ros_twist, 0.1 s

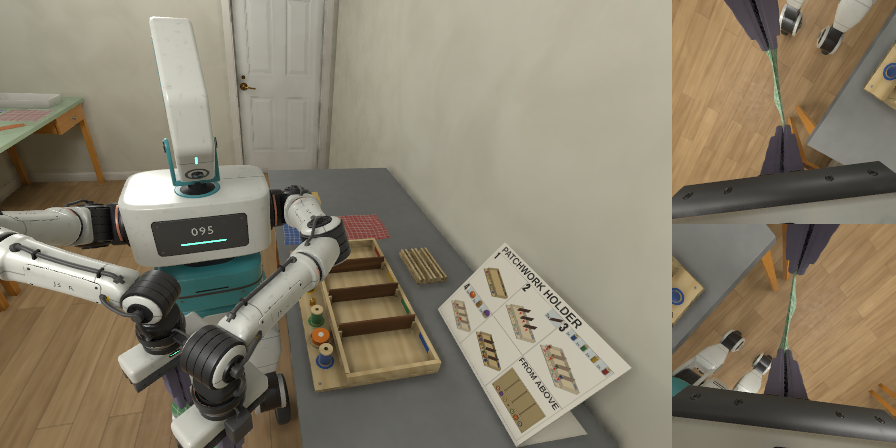R 434 -62 169, 0 0 -100, 53 -85 0, 2. L 560 19 168, 0 0 -100, -53 85 0, 2. Base. Camera 858 50 803, -79 31 -53, 32 94 7

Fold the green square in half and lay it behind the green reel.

right_twist: {linear: {x: 0.000, y: 0.000, z: 0.000}, angular: {x: 0.00, y: 0.00, z: 0.00}}
right_gripper: {position: 0.005}
left_twist: {linear: {x: 0.000, y: 0.000, z: 0.000}, angular: {x: 0.00, y: 0.00, z: 0.00}}
left_gripper: {position: 0.000}
cmd_vel: {linear: {x: -0.001, y: 0.000}, angular: {z: 0.48}}
